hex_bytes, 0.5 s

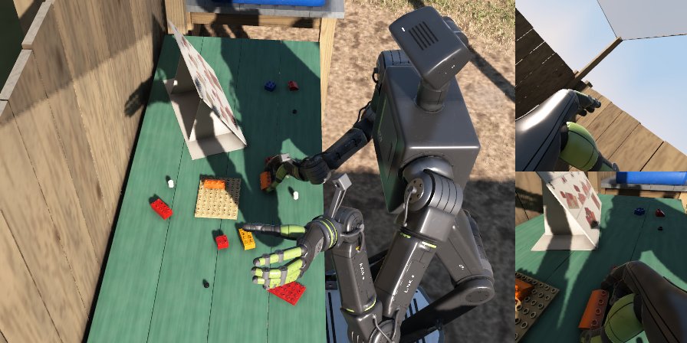R 57 1490 1313, -61 79 -3, -5 0 100, 48, tips 15 4 125, 15 89 126, 6 44 74, -10 41 66, -21 39 59. L 8 890 629, -98 -16 -11, -16 35 92, 96, tips 15 12 123, 21 -106 124, 4 -106 125, -13 -107 122, -28 -104 102. Base. Camera 1512, 1 74 67, 100 -2 0

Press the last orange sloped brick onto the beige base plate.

7E27F98378008008008BD8028598068007B08068007F68068008008007F77FF804800800800800800800000800800800800800800800800800800800800800800800800800800
